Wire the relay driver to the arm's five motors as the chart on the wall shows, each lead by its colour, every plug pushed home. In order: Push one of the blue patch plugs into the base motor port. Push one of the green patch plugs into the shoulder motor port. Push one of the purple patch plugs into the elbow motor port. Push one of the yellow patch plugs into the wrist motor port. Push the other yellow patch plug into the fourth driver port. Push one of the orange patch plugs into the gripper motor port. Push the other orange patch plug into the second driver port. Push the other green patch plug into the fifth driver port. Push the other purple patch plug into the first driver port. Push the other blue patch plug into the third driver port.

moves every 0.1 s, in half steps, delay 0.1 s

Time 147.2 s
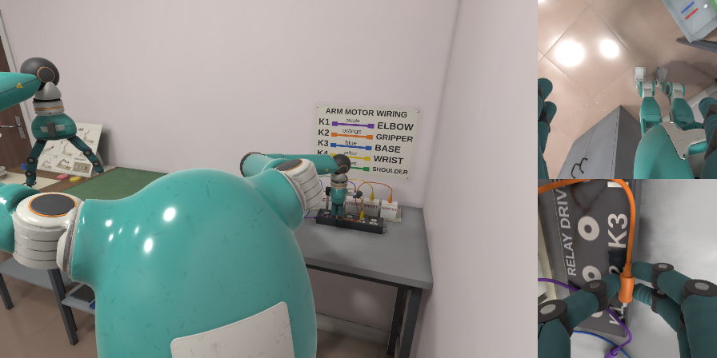C521 R564645526508597522475524406007t500486645i512510646m488510646e487584494 L372567441500600501591499542126t500575645i512426647m488426647e334538383

R500440502502494493500m500481491
R501416504507484488500
R505408505512478481500
R510414508515476478500
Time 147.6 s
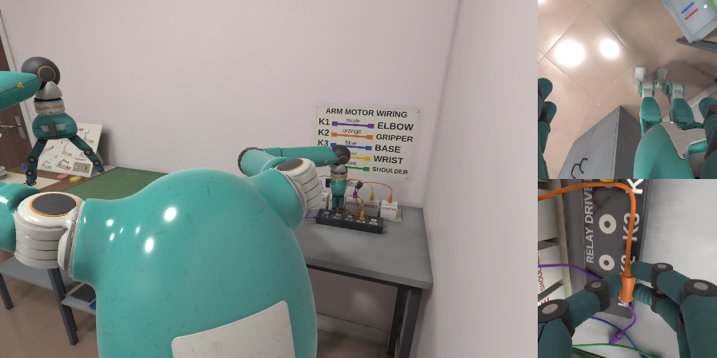C521 R565632526512596527485528405005t500488645i512510646m488510646e484577494 L372567441500600501591499542126t500575645i512426647m488426647e334537383

R513428511515474478500
R514442513517474477500
R514454513518476479500
R514464513520476479500
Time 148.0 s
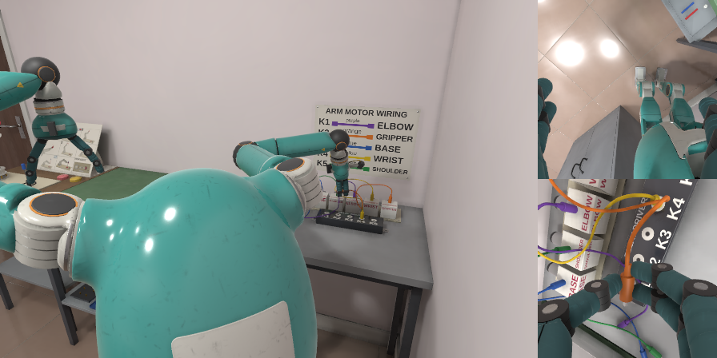C521 R567617529521589541508540409005t500488645i512510646m488510646e482575493 L372567441500600501591499542126t500575645i512426647m488426647e334537383

R514470513520474479500
R511476510520476479500
R510480508520476479500
R510484508521476478500
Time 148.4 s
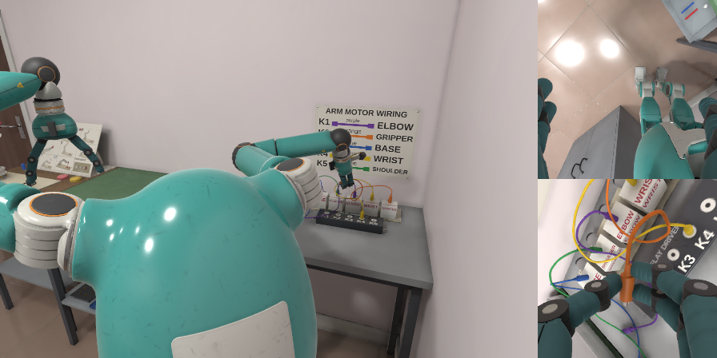C521 R570610532525580555528549417005t500488645i512510646m488510646e482576493 L372567441500600501591499542126t500575645i512426647m488426647e334537383

R510486508521478478500
R507490504521478478500
R507492502522478480500
R507494502522478480500
